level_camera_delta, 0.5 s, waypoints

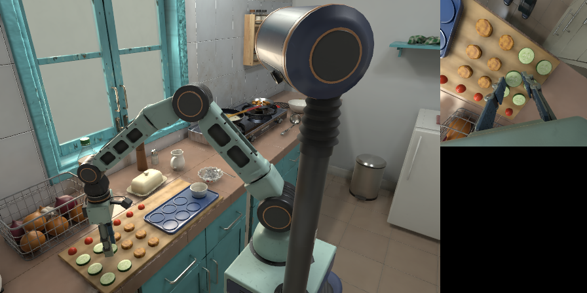R -357 680 710, 0 100 0, 21 0 -98, 44. Base. Camera 750, 0 42 91, 100 0 0

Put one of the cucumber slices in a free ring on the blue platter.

R596500654500493500499 B500500500
